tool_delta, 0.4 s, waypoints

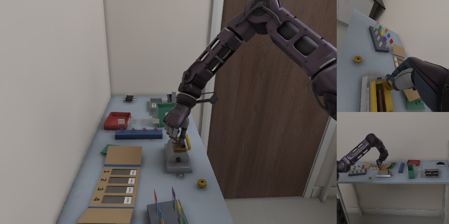R 40 381 627, -1 100 -1, -59 -1 -81, 0, tips 24 43 99, 13 50 105, 6 38 52, -8 34 48, -18 34 43. Base. Camera 476, 1 41 91, 100 -3 0

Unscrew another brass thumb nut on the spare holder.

R496494499501501422500t489487505i501498500m500499504r500500502l500500502 B500500499
